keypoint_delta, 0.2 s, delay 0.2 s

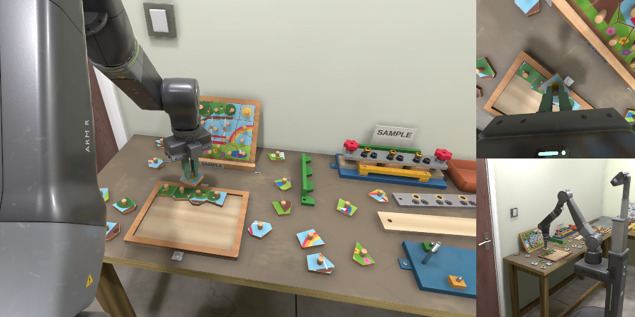R -118 465 552, 0 100 0, 80 0 60, 11. Base. Camera 1331, 1 60 80, 100 -2 0

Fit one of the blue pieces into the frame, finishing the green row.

R536499483508501512497501488 B500500500
